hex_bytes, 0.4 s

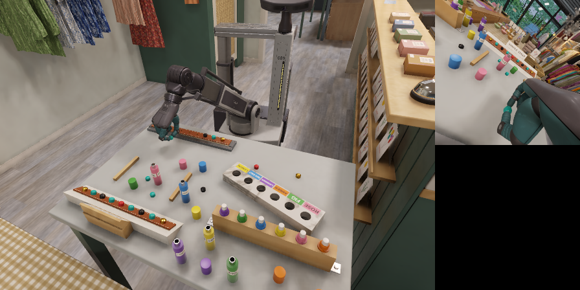R -198 539 726, -1 100 -1, -54 -1 -84, 0, tips 18 34 103, 19 61 104, 7 34 77, -8 30 70, -17 31 63. Base. Camera 581, -3 62 78, 100 5 0

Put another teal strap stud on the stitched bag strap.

97045A7F18137FD6CEFFF800800800800800800800800800800800800800800800800800800
